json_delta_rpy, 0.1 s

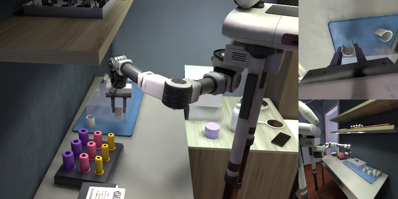R 650 202 875, 1 1 -100, 87 50 1, 37. Base. Camera -20 1201 1555, 41 -79 -46, -88 -47 3

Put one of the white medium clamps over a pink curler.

{"arm": {"position": {"x": -3.0, "y": 13.3, "z": 18.6}, "rotation": {"roll": 0.0, "pitch": -0.1, "yaw": 6.2}, "grip": 0.25}}
